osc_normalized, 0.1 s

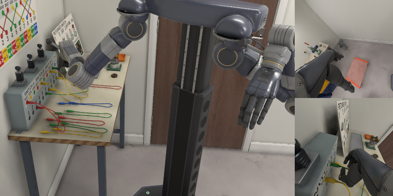R 40 -736 132, 18 -38 -91, -91 -42 0, 6, tips 18 32 106, 18 62 108, 6 43 74, -10 41 66, -22 39 60. L 266 366 406, 0 0 -100, -100 0 0, 96, tips 15 12 123, 21 -106 124, 4 -106 125, -13 -107 122, -28 -104 102. Base. Camera 1074 550 885, -72 -48 -50, -58 81 5

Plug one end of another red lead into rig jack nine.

[-0.002, 0.007, 0.007, 0.000, 0.000, 0.000, 0.88, 0.000, 0.000, 0.000, 0.000, 0.000, 0.000, 0.000, 0.000, 0.000, 0.000, 0.000, 0.000, 0.000, 0.000, 0.000, 0.000, 0.000, 0.000, 0.000, 0.000, 0.000, -1.00, 0.000, 0.000, 0.000, 0.000, 0.000, 0.000, 0.000, 0.000, 0.000, 0.000, 0.000, 0.000, 0.000, 0.000, 0.000, 0.000, 0.000, 0.000]
